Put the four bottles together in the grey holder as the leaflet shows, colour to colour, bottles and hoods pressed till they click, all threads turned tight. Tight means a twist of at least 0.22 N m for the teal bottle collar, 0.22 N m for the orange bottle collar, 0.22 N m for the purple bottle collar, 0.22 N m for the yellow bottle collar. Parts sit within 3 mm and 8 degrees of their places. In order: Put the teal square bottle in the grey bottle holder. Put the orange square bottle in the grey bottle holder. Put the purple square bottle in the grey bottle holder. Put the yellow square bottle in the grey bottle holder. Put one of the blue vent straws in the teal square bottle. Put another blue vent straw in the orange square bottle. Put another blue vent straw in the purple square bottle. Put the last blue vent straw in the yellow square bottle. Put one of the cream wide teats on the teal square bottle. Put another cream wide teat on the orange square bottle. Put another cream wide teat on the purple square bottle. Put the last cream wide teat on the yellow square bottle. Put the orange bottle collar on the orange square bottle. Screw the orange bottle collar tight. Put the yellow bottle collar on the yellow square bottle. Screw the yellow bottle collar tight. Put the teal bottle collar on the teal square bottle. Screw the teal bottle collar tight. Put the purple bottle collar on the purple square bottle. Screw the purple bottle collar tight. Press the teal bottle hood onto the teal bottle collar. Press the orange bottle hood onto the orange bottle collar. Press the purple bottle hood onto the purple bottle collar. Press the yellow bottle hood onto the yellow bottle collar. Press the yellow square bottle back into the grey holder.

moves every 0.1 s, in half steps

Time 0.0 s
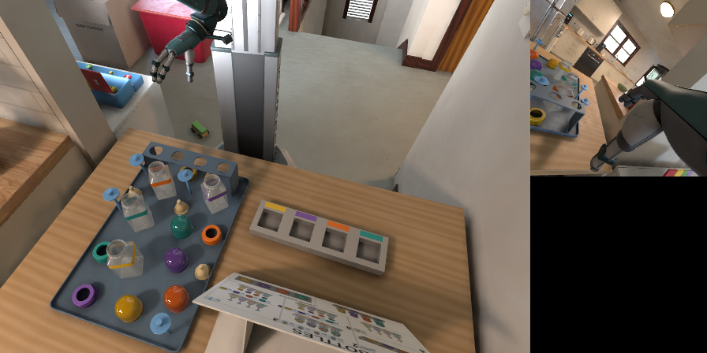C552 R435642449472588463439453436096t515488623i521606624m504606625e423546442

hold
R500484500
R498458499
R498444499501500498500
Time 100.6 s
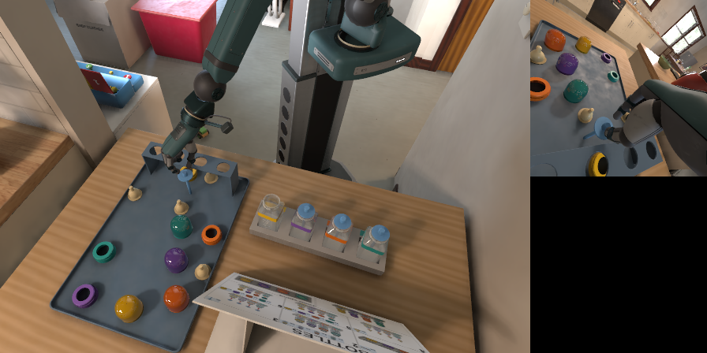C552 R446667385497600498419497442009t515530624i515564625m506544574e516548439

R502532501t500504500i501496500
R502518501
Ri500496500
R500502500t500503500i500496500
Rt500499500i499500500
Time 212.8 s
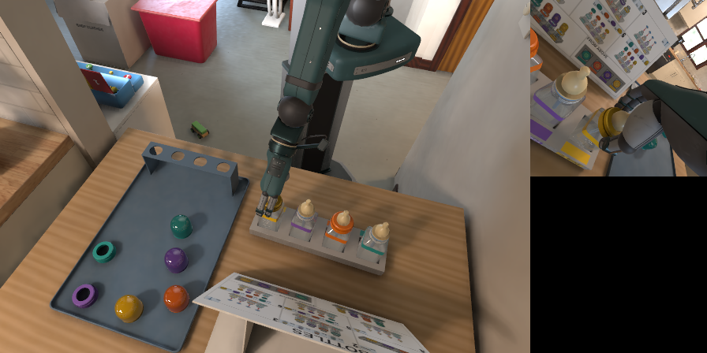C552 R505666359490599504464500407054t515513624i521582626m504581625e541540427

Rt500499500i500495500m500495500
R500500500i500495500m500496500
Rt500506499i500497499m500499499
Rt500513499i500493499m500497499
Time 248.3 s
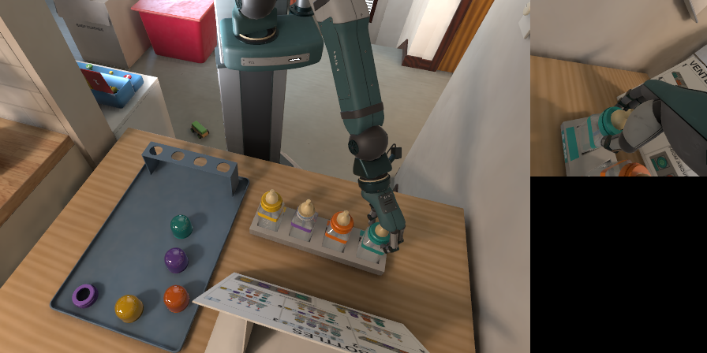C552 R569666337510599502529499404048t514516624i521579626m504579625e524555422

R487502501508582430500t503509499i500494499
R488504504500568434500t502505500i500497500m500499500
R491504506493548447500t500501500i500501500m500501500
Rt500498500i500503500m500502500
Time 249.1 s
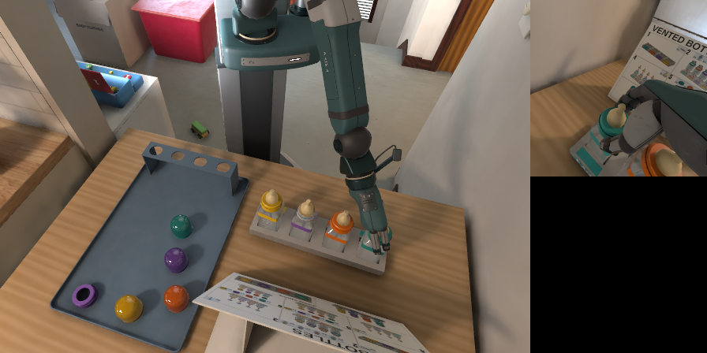C552 R568666337532595499502498400057t513512625i521584626m504583625e523554422

R512496501489418565500i500499500
R511498505478414560500t501499500
R510500507468414556500t501499500
R508502510457416551500
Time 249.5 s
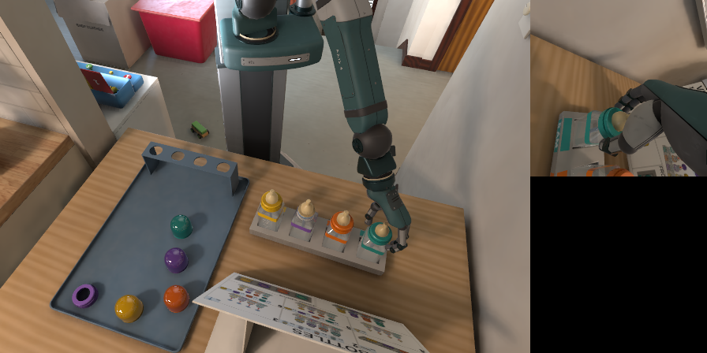C552 R569666337488599489562499422058t514511625i521584626m504583625e526555422

R505506513448420547500
R501506513445436540500t500502500i500499500
R500504510452454527500t501507500i500496500m500498500
Rt500505500i500495500m500495500
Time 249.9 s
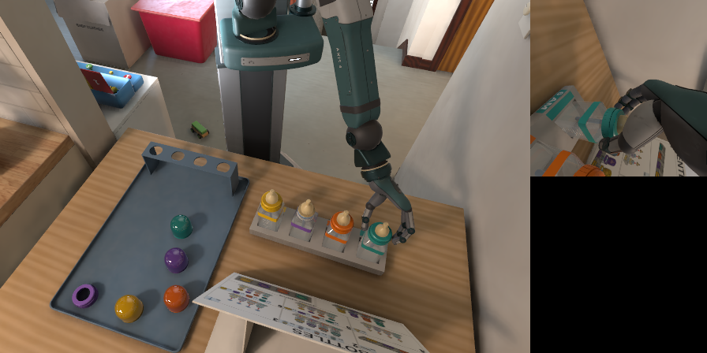C552 R569666338477579444592500461055t515513625i521582626m504583625e528553424

R500502497511508495500t500499500i500499500m500499500
R497498491539536479500t500503500i500499500
R496496488554558465500t501507499i500497499m501500500
R496494488554574457500t501510499i499494500m500498500
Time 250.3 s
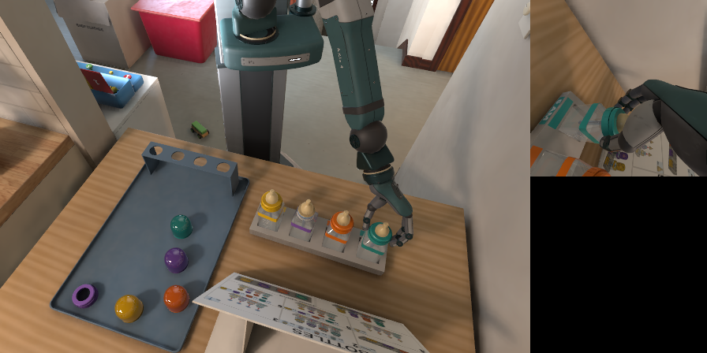C552 R569666338478592469581499441051t515515625i522580625m504581625e527554423

R495494489546582452500
R493496493535584446500t501510498i499492499m500496499
R491498496526586442500t501511499m500496500
R487500498517584437500t502510499
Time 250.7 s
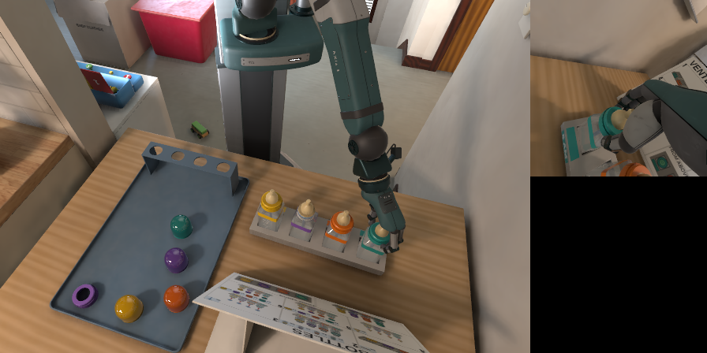C552 R569666337511599502529499404048t514516624i521579626m504579625e524555421

R487502501506582431500t503509499i500493499
R488502504500568434500t501505500i500497500m500499500
R489502505495548445500t499500500i500501500m500500499
R494502505494528464500t500498500i500502500m500503500
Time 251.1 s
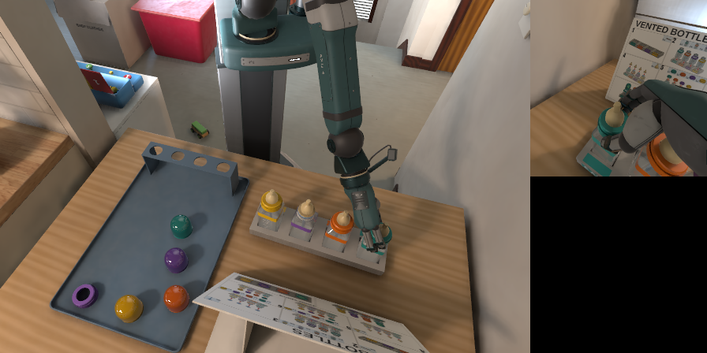C552 R568666337554583488478500402049t513515624i521580626m504579625e522554421

R496502502497512483500t500497500i500504500m500505500
Rt501497500
Rm500501500
Rt501498500
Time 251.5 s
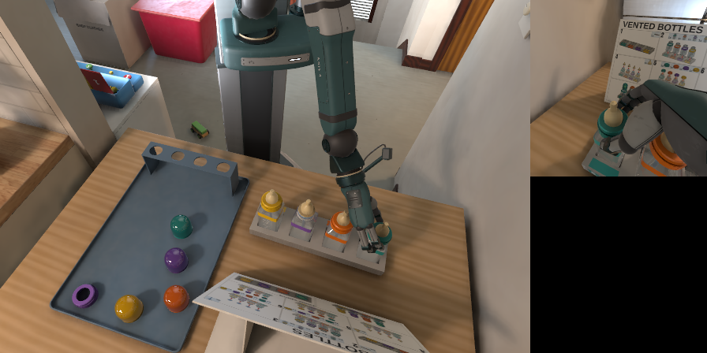C552 R568666337559579483473500404056t514512624i521583626m504583625e522554421

R501500498502492511500
R505496496506480526500
R509494497507462546500t501499500m500501500
R511494495503438563500
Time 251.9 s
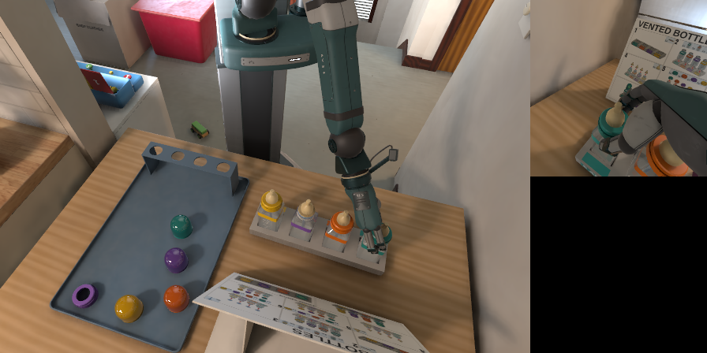C552 R568666337544590494488499401057t514511624i521583626m504583625e522554421

R512494496496424568500
R512496501489418565500
R511498505478414560500
R510500507468414556500
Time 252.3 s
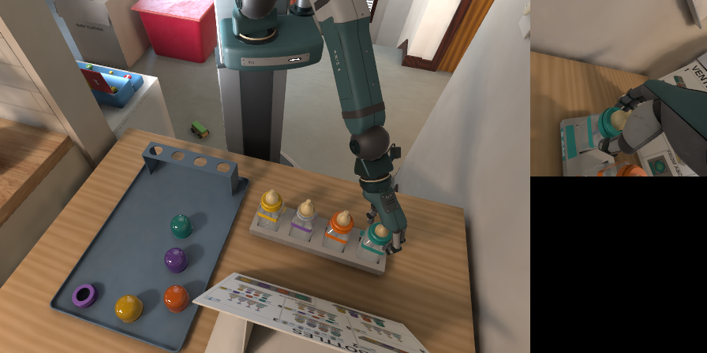C552 R569666337496600497548499413058t515510624i521583626m504584625e525555422

R508502510457416551500
R505506513445420547500
R501506513444434539500t500503500i500499500m500499500
R500504510452454527500t500507500i500496500m500498500
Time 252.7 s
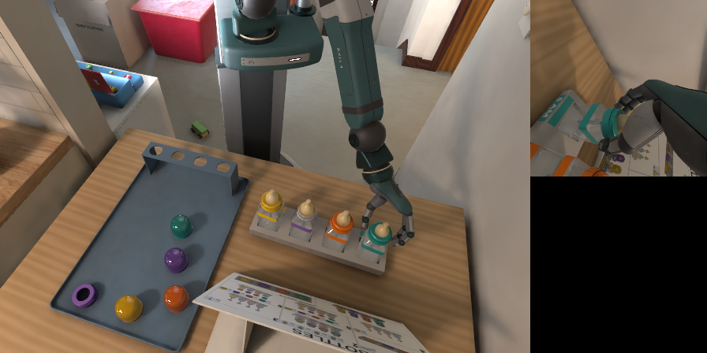C552 R569666338476585452589499455058t515511624i521583626m504584625e527553424

R499502504476480513500t500505500i500495500m500495500
R498500496512510496500i500496500m500495500
R498498489539536479500t500502500i500499500m501500500
R498496489554558465500t501507499i500497499m500501499
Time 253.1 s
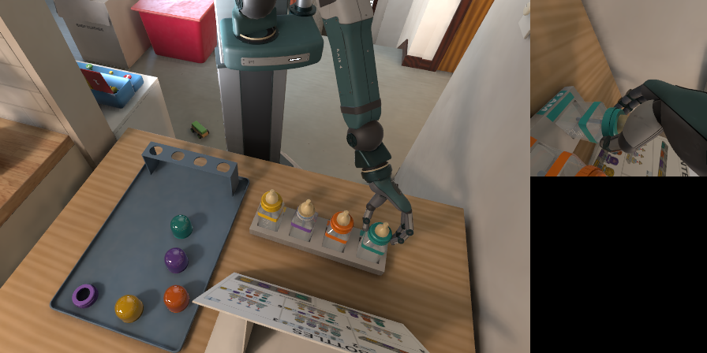C552 R569666338476586456588499452051t515514625i521580626m504580625e527554424

R496496488555574456500t501510499i500495500m500499500
R495496489547582450500
R493496493535584446500t502511499i499492499m500496500
R489498495526586442500
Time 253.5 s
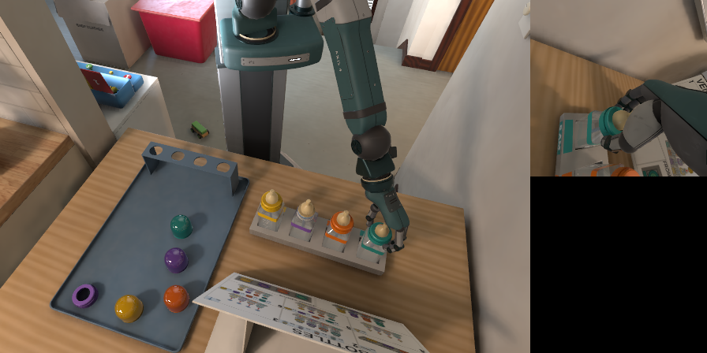C552 R569666337500600499544499410048t514516624i521579626m504579625e525555421

R488500499517584437500t503510499
R487502501508582430500t503509499i500494499m500498500
R488502504500568434500t501504500i500497500m500499500
R491502506495548445500t499500500i500500501m500501500
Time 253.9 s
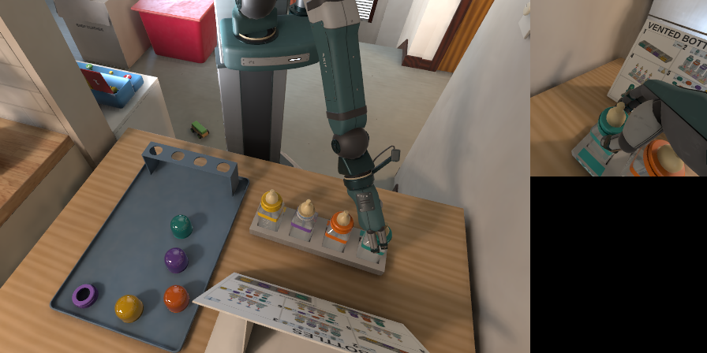C552 R568666337547588493485500401049t514516624i521579625m504579625e522554421

Rt500498500i500502500m500502500
R501498498502490511500t501496500i500504500m500504500
R506496495505464542500
R511494495503440563500t500497500i500502500m500502500
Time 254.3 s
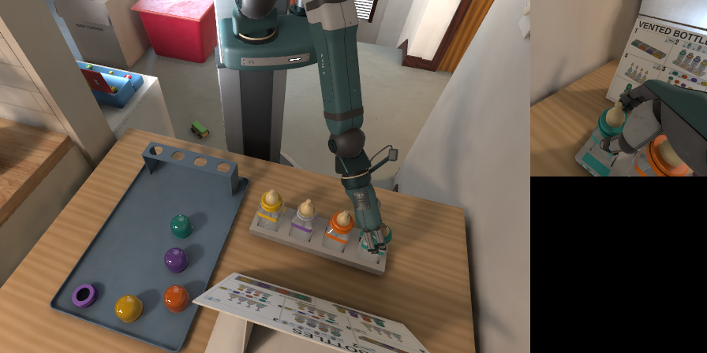C552 R568666337544589494488499401056t514512625i521583626m504583625e522554421

R511496498498424569500t500498500
R512496501487416567500t501499500
R512498504478414560500
R510500507469416554500
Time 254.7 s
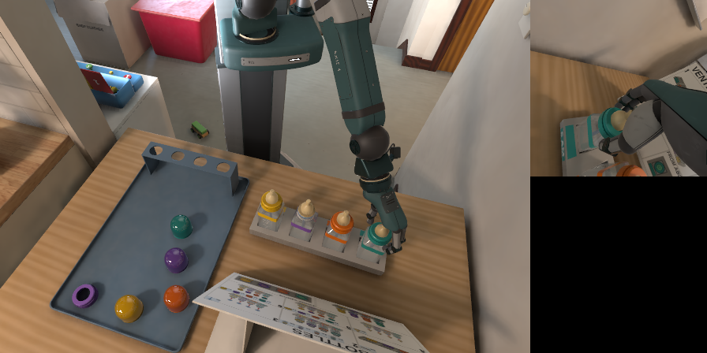C552 R569666337496600497549499413058t515511625i521584626m504583625e525555422

R506504512457418551500
R504506512446422545500
R501504513445436540500t500502500m500499500
R500504510453454528500t500506500i500497500m500498500
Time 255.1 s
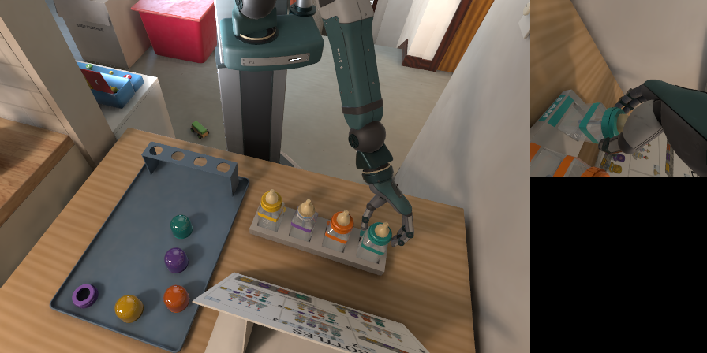C552 R569666338476585452589499454058t515511625i521584626m504583625e527553424

Rt500505500i500496500m500495500
R500500497511508495500i500496500
R499498492538536478500t500501500i500500499m501500500
R496496488554558465500t501505500i500498500m501500500
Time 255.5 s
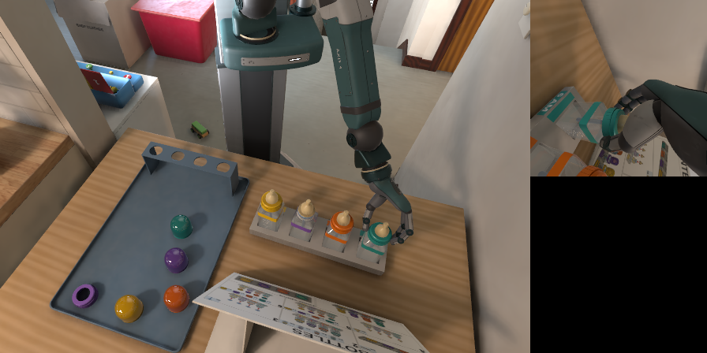C552 R569667338477587456587499452051t515514625i521580625m504580625e527554424

R496494488555574456500t501510499i500496500m500499500
R495494489546582452500i500495500
R491498491537584448500t501511498i499493499m500495499
R490500493527586443500i499492499
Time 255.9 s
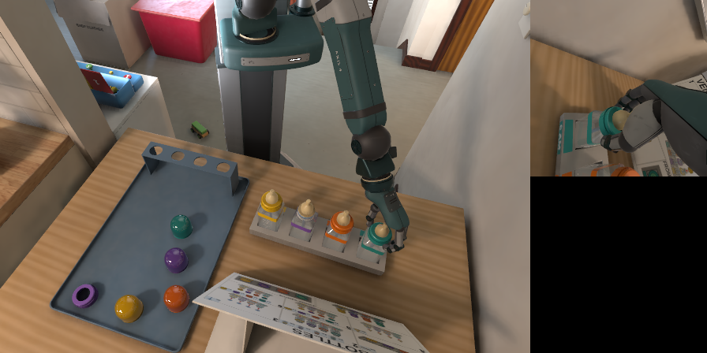C552 R569667337499600499544499410048t514516624i521580626m504579625e525555421

R490500498517584437500i499493499
R486502502506582431500t502509499i500494499m500497500
R487504505500568434500t501505500i500497500m500499500
R489504505493548447500t500501500i499500500m500500501
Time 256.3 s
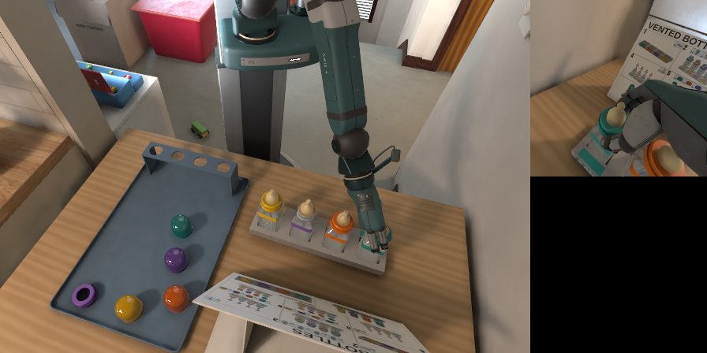C552 R568667337547588493486500401048t514516624i522579625m504579625e522554421

R492502504494528464500t500498500i500502500m500502500
R496502502497512483500t500496500i500504500m500504500
hold
Rt500497500m500501500
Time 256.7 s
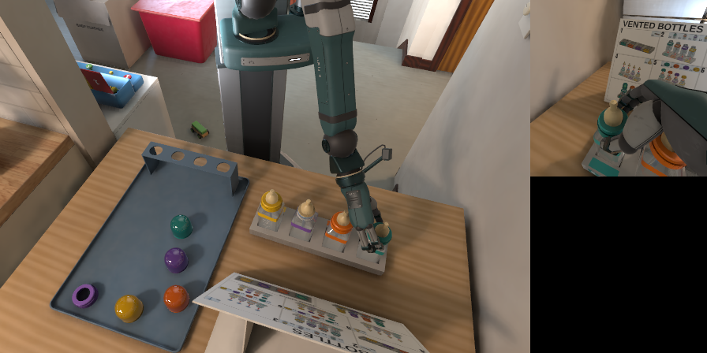C552 R568667337559579483473500404056t514512624i521583626m504583625e522555421

R500500500t501498500m500501500
R501498498501494508500
R504496498506482523500
R508494496506466541500
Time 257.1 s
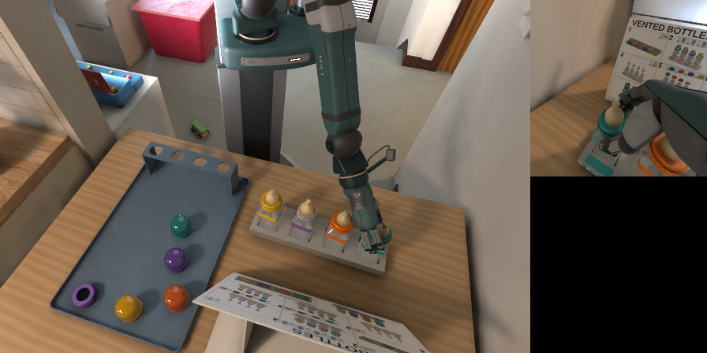C552 R568667337550586491482500402058t515511624i521584626m504583625e522554421

R511494495504450554500
R509494497500438559500
R510496500494432557500
R512498501487428554500
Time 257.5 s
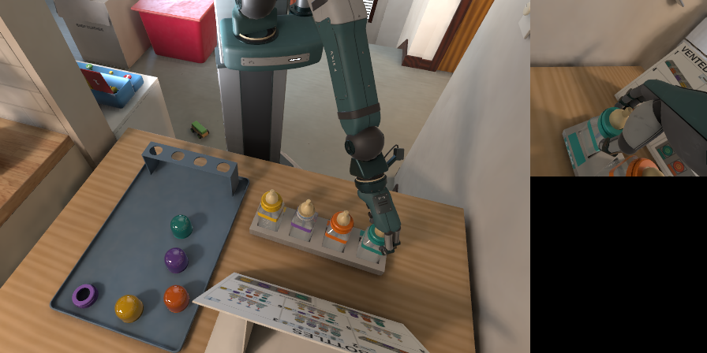C552 R569666337509600502530499405058t515511624i521584626m504583625e524555421

R509500504480428550500
R507500505477436540500t501503500i500499500m500499500
R504500505479450530500t501507500i500496500m500498500
R502500504491478513500t500505500i500495500m500495500
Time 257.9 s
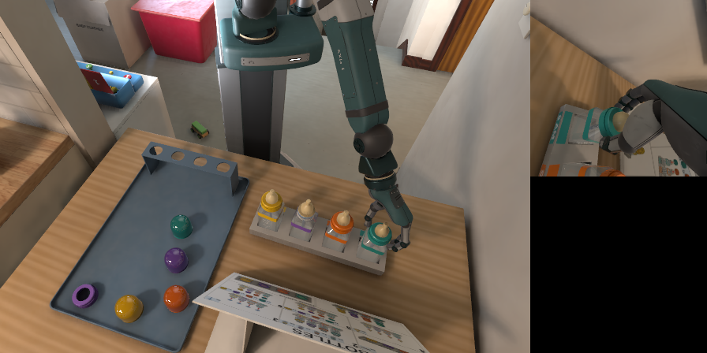C552 R569666337484598486567500426053t515514624i521581626m504582625e526555422

R498500499506512492500i500495500
R496500495518542474500t500502500i500499500m501500500
R492500494524566458500t501507499i499498499m500501500
R491500496521568456500t501503500i500499500m499500500
